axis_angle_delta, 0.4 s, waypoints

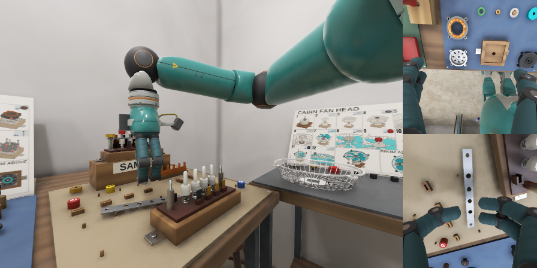R 457 -207 56, -3 1 -100, -96 26 3, 23, tips 0 -21 129, 12 19 131, -12 19 131. L 423 285 272, 0 0 -100, 0 -100 0, 126, tips 0 75 145, 12 -74 147, -12 -74 147. Base. Head -46 1. Camera 159 -65 157, 70 -72 -2, -72 -70 0

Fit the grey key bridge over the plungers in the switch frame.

right position: 0.0 0.0 -0.8; rotation: 0.46 -0.89 0.00 0.1; gripper: 2.3; thumb: 0.0 0.0 0.0; index: 0.0 0.1 0.0; middle: 0.0 0.1 0.0
left position: 0.0 0.0 0.0; rotation: 0.98 0.07 -0.20 0.1
base: 0.0 0.0 0.0
head: 0.1 0.1
